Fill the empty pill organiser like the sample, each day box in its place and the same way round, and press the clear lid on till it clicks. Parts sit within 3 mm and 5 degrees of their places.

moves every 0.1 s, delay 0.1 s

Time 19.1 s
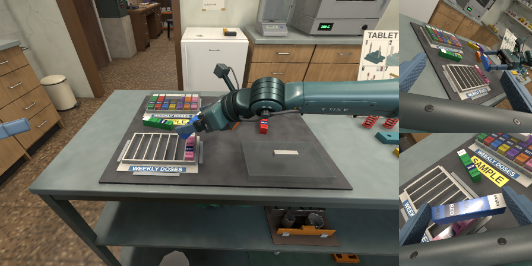C538 R491571353428556540549500587104e602530305 L413553326569507572568461438110e397601237

R465500492501482500500
R466500492500482500500
R466501492500482500500
R467503491500482500500
R470506491500484500500
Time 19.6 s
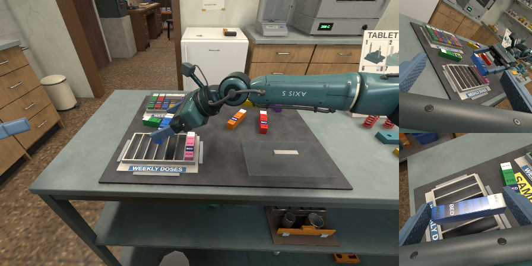C538 R472572349418556513516500599104e588532313 L413552326569507572568461438110e397601237

R479514494500489500500
R489520497501494500500
R496514499
hold
hold
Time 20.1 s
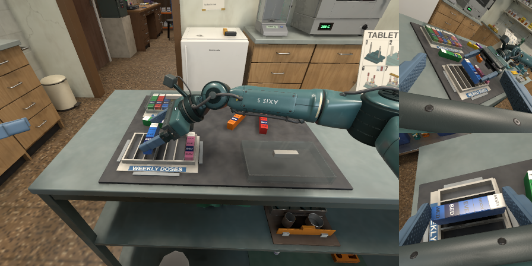C538 R463578346417555501502500600104e579542317 L413552326569507572568461438110e397601237

hold
R500506500499499501500
R499512499
R499513499499500501500
R500510500
R500510500
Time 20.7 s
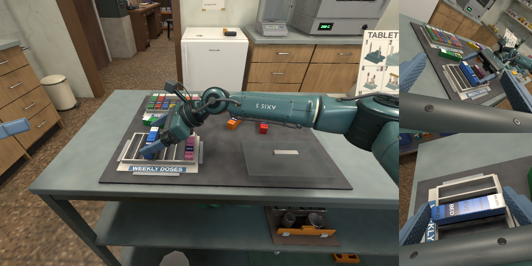C538 R463582346416554500501501600104e579546317 L413552326569507572568461438110e397601237

R500510500500500500510
R500506500
hold
hold
R501484502
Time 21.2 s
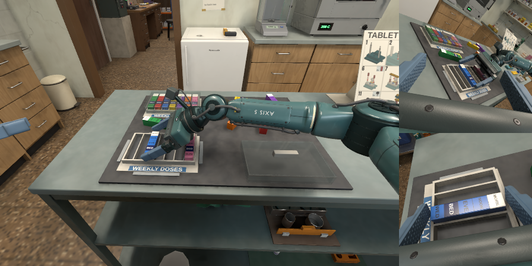C538 R463586346416554500501501600110e578548316 L413552326570507572568461438110e397601237

R502470507500502500500
R505473523500507500500
R508485539500511500460
R509494546501512500460
R509500546501513500460e491495503
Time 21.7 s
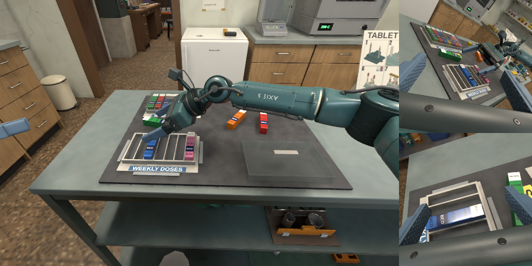C538 R465576356417554508510501599109e578542317 L413552326569507572568461438110e397601237

R509503538500511500460e493495502
R507503527500508500460e495497501
R503501514501504500466e498500500
hold
hold
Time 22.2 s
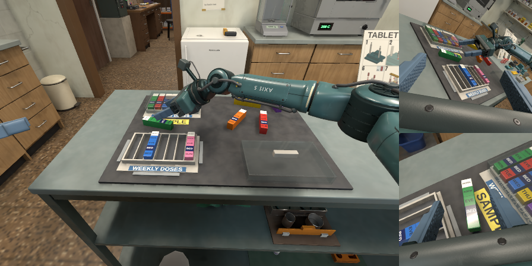C538 R469576373419554522527500596064e575541318 L413552326569507572568461438110e397600237

hold
R492507503500500500493
R484514506
R482517505500500500494
R485517504500500500500
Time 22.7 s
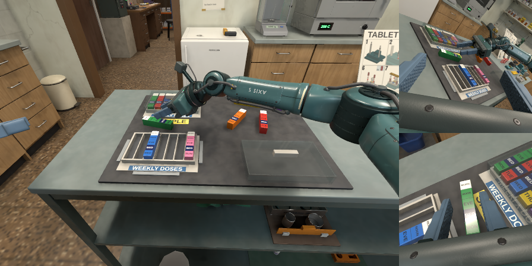C538 R465579375419554523527500596041e571543319 L413552326569507572568461438110e397600237

R491516503
R497514501
R500508500
hold
hold
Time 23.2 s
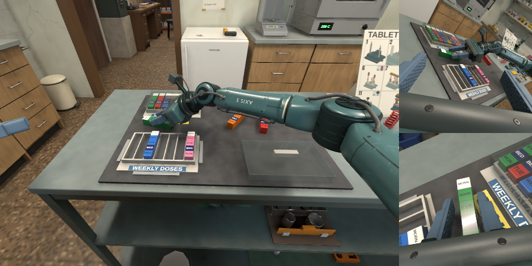C538 R461587376419554522527500596035e566548319 L413552326569507572568461438110e397600237

R500499500500500500493
hold
hold
R501500500500500500493
hold
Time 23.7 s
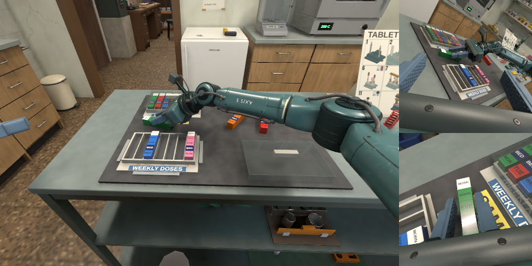C538 R461586376419554522527500596028e566547319 L413552326570507572568461438110e397600237

R500500500500500500493
hold
hold
hold
hold
R500484500
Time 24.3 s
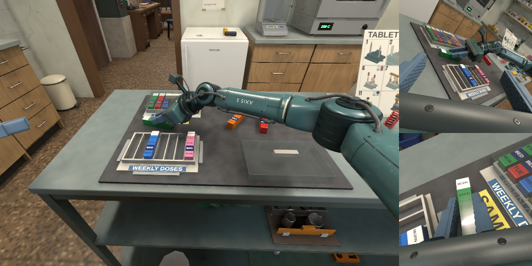C538 R461586376419554522527500596021e566547319 L413552326570507572568461438110e397600237

R499469499500501500500
R497466495500507500500
R495472491500513500500
R495482491500513500500e495449497
R496492493500510500500e489454495
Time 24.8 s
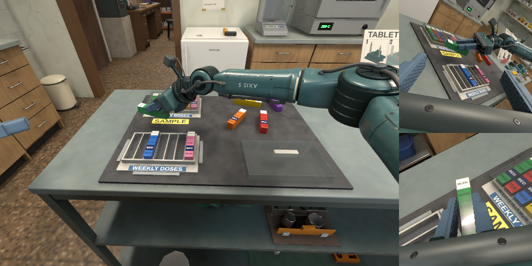C538 R460572374423554533539499592021e567533319 L413552326570506572568461438110e397600237

R497497494499509501500
R497498494499509501500e483463491
R497499493499509500500e488479494
R497500492499510500500e499501500
R497500493499511500500e504513504
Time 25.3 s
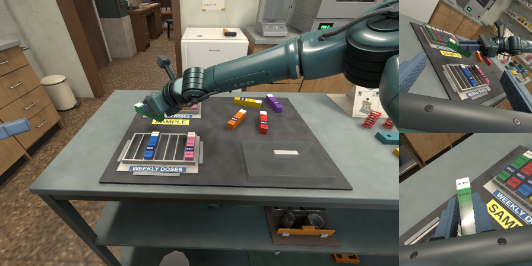C538 R458572370429555544553500585021e561513315 L413553326570506572568461438110e397601237

R497499493500513500500e501516505
R496499490500516501500e495513504
R495500488500518501500
R495499487500518501500
R495500487500519500500
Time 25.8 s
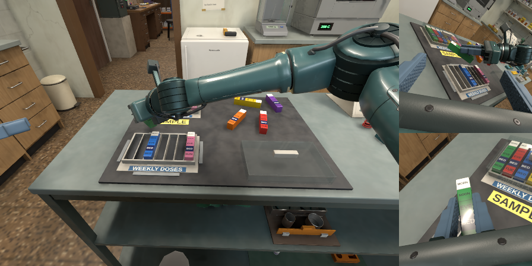C538 R456571364445555564576500565021e559520317 L413552326570507572568461438110e397601237

R495500487500519500500
R495500486500519500500e471497497
R497500486500519500500e468496495
R497500486500519500500e467496493
R496500485500518500500e467499492
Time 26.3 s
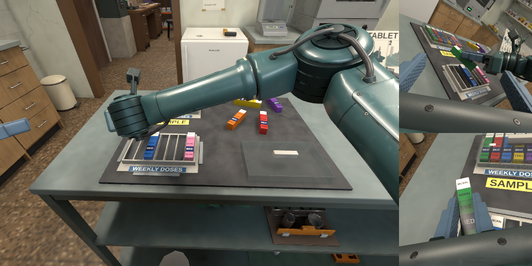C538 R454571357472554579594500534021e544520316 L413553326569507572568461438110e397601237

R496501485500518500500
R496505486500518500500
R497510487500516500500
R498516491500511500500
R499517495500506500500
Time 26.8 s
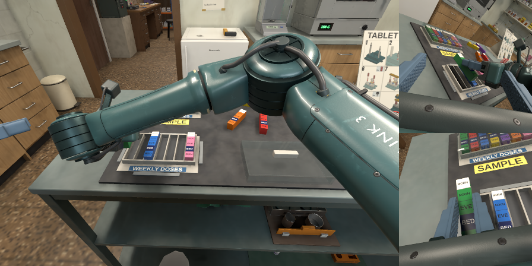C538 R452574349498554584600500502021e526522311 L413553326569507572568461438110e397601237

R500510498
hold
hold
hold
R501507502499499500500
R503513503
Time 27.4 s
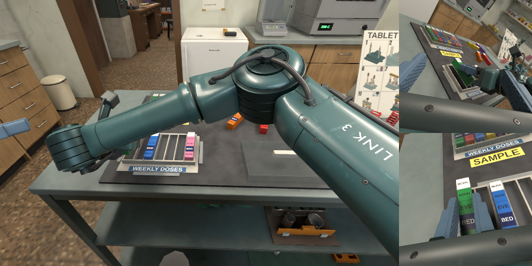C538 R452578348501554584600500499021e523525310 L413553326569507572568461438110e397601237

R502513502499499500500
R501511500
R500510500
R500510500500500499515
R500506500
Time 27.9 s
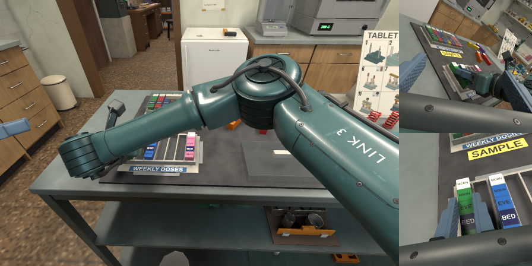C538 R453584349500555583600500500021e523528311 L413553326569507572568461438110e397601237

R500502500
hold
hold
hold
R502485501
R506471503500500500512
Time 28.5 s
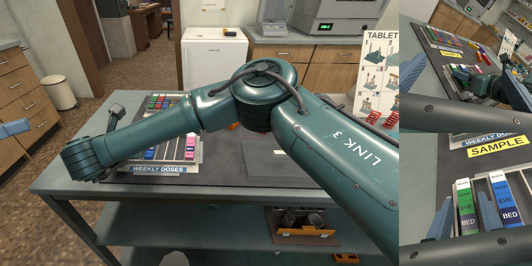C538 R453586349500555583600499500036e523529311 L413553326570507572568461438110e397601237

R519471509
R533481515500499500500
R542491520500498501500
R546498522e546491509
R547501522500499500500e547493506
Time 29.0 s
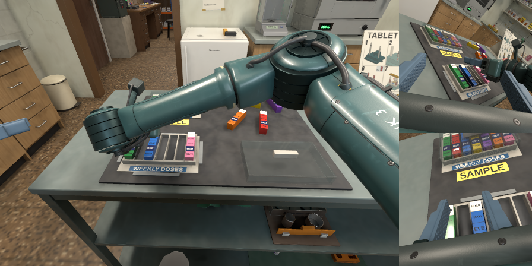C538 R466574355498555583600500502048e538521315 L413553326570506572568461438110e397601237

R546501522e546495503
R547501522500499499500e546496500
R547501522500498499500e546497497
R547501521e544500495
R546501521501499500500e544500492
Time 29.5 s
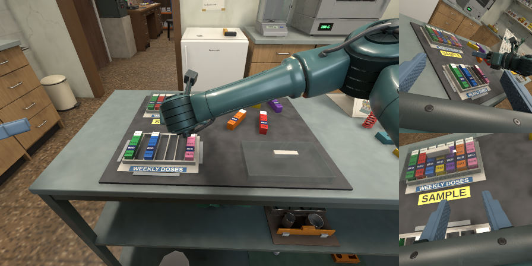C538 R492575368496555583600500504048e564518317 L413553326570506572568461438110e397601237

R546501522501499500500
R547501522500499500500
R547501522500498500500
R547500522e536502484
R547501522500499500500e531501484
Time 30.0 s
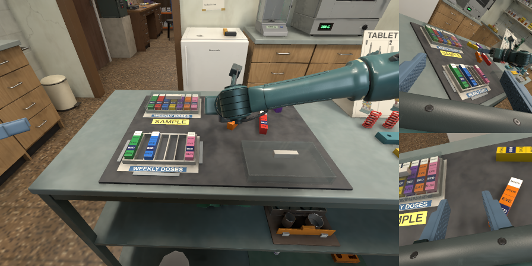C538 R517575380494555584600500507048e588520311 L413553326570506572568461438110e397601237

R546500522500499500500e528503484
R547501521500499500500e526505484
R547501521500499500500e524506484
R547501521500498500500e519504486
R546501522e517506487
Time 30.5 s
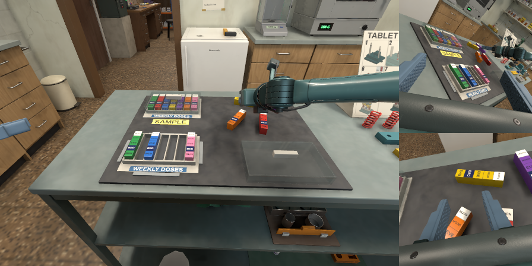C538 R543576393492555583600500510048e604522302 L413553326570506572568461438110e397601237

R545500521500499500500e515512490
R542501519500499500500e511508492
R534501515
R525499512
R519500509e503505498
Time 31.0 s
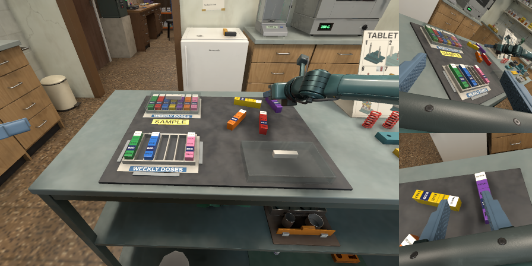C538 R566577404489555583599501512048e610526297 L413553326569507572568461438110e397601237

R515500507501499499500e503507499
R508500503
R502500501500500500500
hold
R500500500
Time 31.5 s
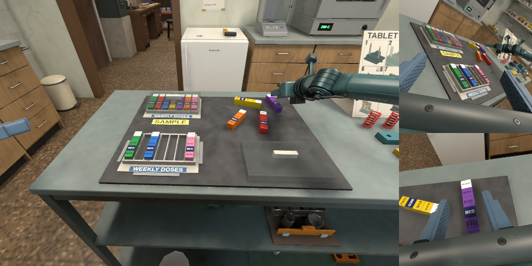C538 R573577407489554583599500513048e612527296 L413553326569507572568461438110e397601237

hold
hold
R499507508500500500493
R498515516
R497519518
R498518515500500500494
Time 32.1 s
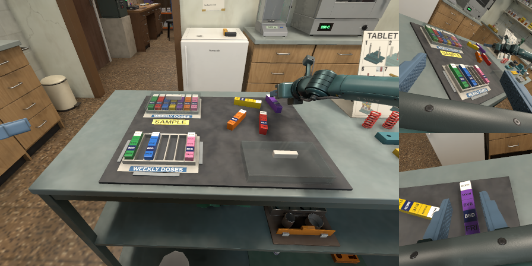C538 R572579410489554583599500513042e609529299 L413553326569507572568461438110e397601237

R499516508
R500514502
R501508500
hold
hold
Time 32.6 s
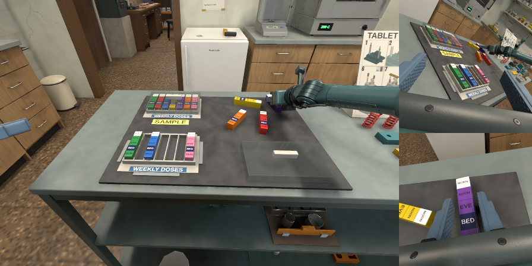C538 R572588415489555583599500513035e605533303 L413553326569507572568461438110e397601236

R499500500500500500493
hold
R500500500
R500500500500500500493
hold
R500500500500500500493
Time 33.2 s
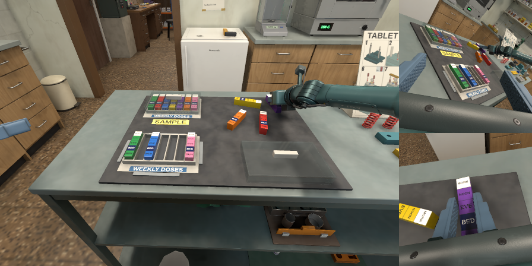C538 R572588415489554583599500513022e605533303 L413553326570507572568461438110e397601237

hold
hold
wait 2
R500484500
R498469498e502480495
R489464492500501500500
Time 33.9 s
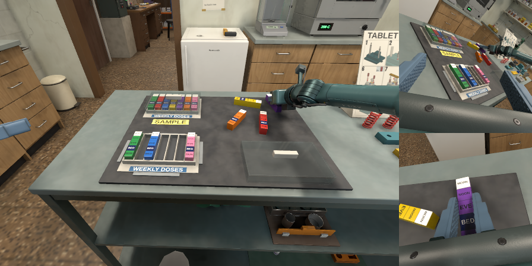C538 R572585415489554583599500513021e605532303 L413553326569507572568461438110e397601236

R479469485
R468481478500502500500
R460493473
R456499471500502500500e496495502
R456500470e492493505
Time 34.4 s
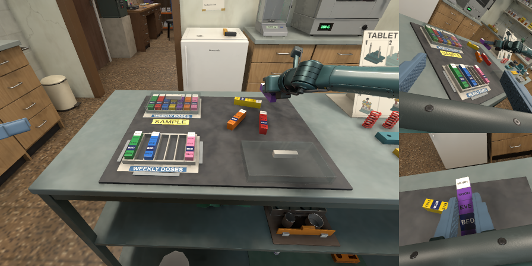C538 R558572405491554584599500511021e607525300 L413553326570507572568461438110e397601237

R456500470500501500500
R456500471500502500500
R456500471
R456500470500502500500e479493513
R457501470e475492514
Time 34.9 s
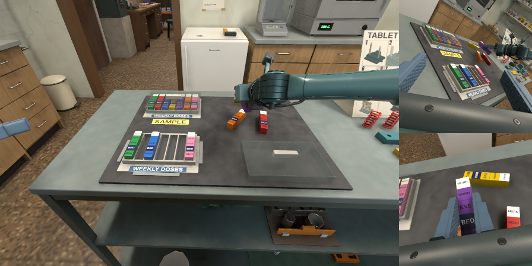C538 R534572388494554584600500507021e600523305 L413553326570507572568461438110e397601237

R456500470499502501500e471494515
R456500470499502501500e468494515
R456500470
R456500470500502500500
R457501470
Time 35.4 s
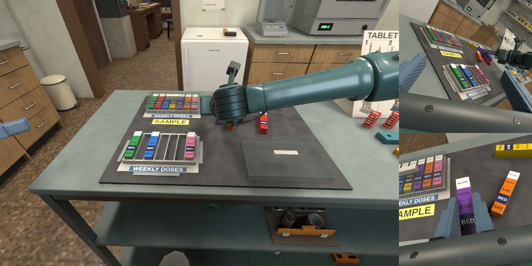C538 R510572371496554584600500504021e583520313 L413553326569507572568461438110e397601237

R456500470500501500500e455496509
R457500470500502500500
R458501472500502500500
R462506474
R475514483
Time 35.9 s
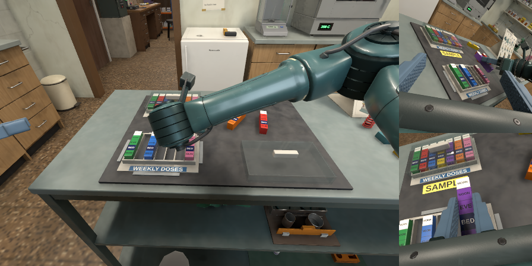C538 R487572354500554584600500500021e558519317 L413552326569507572568461438110e397601237

R489520492500500500500
R497515498
hold
hold
hold
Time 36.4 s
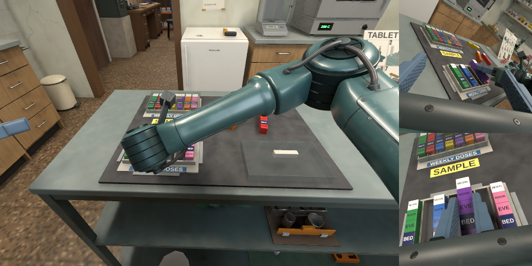C538 R480578349500554584600500500021e549524318 L413552326569507572568461438110e397601237

R500506500
R501513499499501500500e497505501
R501514499e497505501
R500511500e496503500
R500510500e496505500
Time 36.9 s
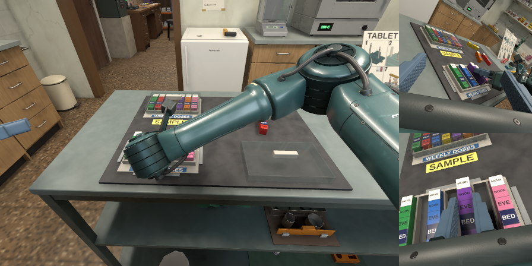C538 R480583348501555583600500499021e548526318 L413553326570507572568461438110e397601237

R500510500500500500515
R500506500
hold
hold
hold
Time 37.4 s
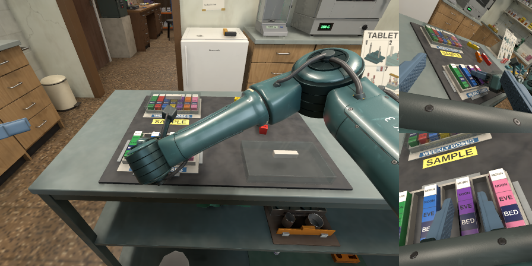C538 R480586348501555583600500499036e547528318 L413553326570507572568461438110e397601237

hold
R501484501
R505470505500500500540
R516472515499502500540
R528482526499504500540
R535492533499504500540
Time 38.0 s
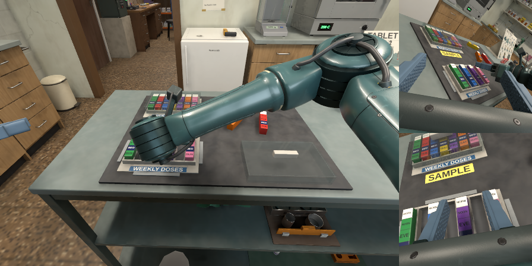C538 R485576353503556583600500497054e553523318 L413553326570506572568461438110e397601237

R538498536498504500540e533498498
R539501537498505500540e530499497
R538502536498505500534e528500496
R538502536498505500500
R539501536498505500500
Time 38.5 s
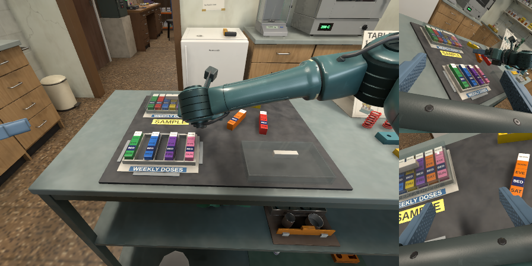C538 R505576373510559580599500488099e570522317 L413553326570507572568461438110e397601237

R539501536498505500500
R538501536499505501500
R538501536499504501500
R538501535498504500500e510502497
R538501535498505500500
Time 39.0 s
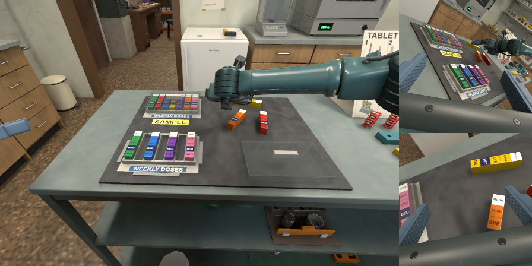C538 R526576394516562577598500479110e580525315 L413553326569507572568461438110e397601237

R536501534499505501500
R533502530499504501500
R528501526499503500500
R519499519499502500500
R512500512500502500500
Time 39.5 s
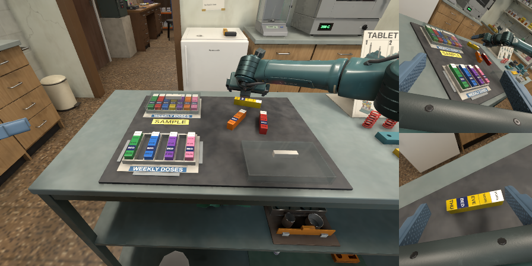C538 R544577411522564573596500471110e581528315 L413553326569507572568461438110e397601237

R506500506
R502500502500500500500
hold
hold
R501512502
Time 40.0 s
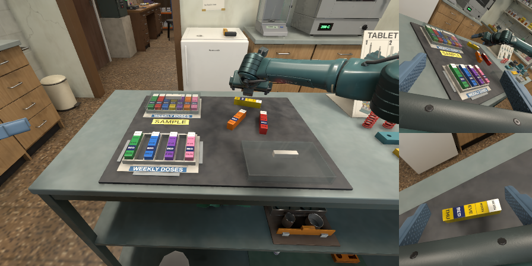C538 R546577413523564573596500471110e581529316 L413553326569507572568461438110e397601237

R502523504
R502525503
R501518501
R500510500
hold
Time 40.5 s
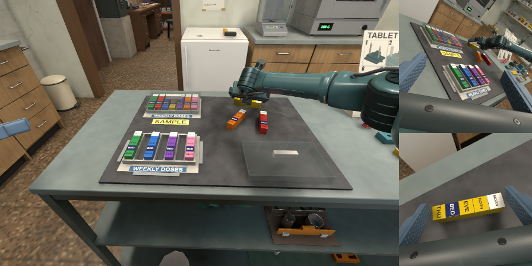C538 R547587415523564573596500470110e580534316 L413553326569507572568461438110e397601237

R500501500
R500500500500500500493
R500500500
hold
R500500500500500500493
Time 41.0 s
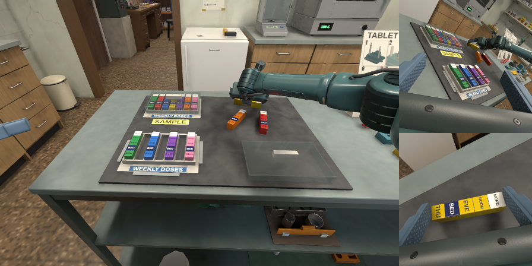C538 R547587415523564573596500470105e579534316 L413553326570507572568461438110e397601237

hold
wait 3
R500484500e500488499
R498469498500499500500
R490464492500494500500
R483470487500488500500
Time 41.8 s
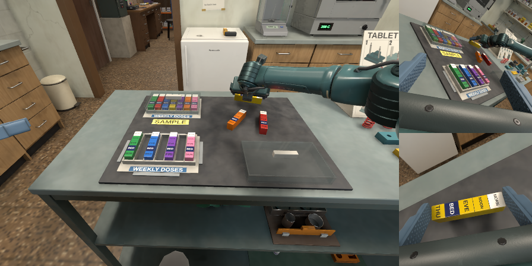C538 R546581414522564573596500471104e580530316 L413553326570506572568461438110e397601237

R477481483500484500500
R473493480500482500500
R472499479500482500500
R472499479500482500500
R472500479500481500500
